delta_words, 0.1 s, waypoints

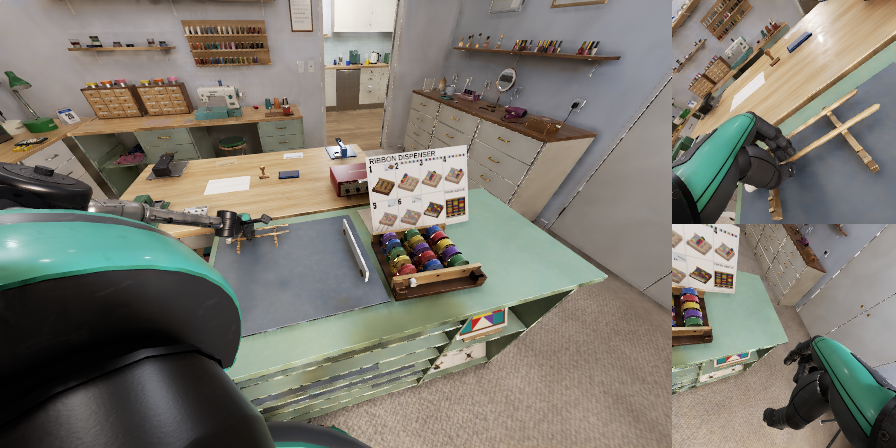R 495 209 163, -1 100 -1, 58 1 82, 46, tips 15 5 124, 15 89 126, 7 44 74, -10 40 66, -22 39 60. L -317 563 598, -4 98 17, 24 18 -95, 5, tips 15 -35 125, 24 -54 126, 6 -55 125, -10 -41 62, -21 -40 56. Base. Head 36 38. Camera 596, 0 65 76, 100 0 0

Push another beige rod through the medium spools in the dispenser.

R right 0 tipright 1 open 1i500501500m500500499l500500499 L up 10 tipaway 0 close 4t500494498i499504499m500501500r500500500l500500500 B500500500 E496500
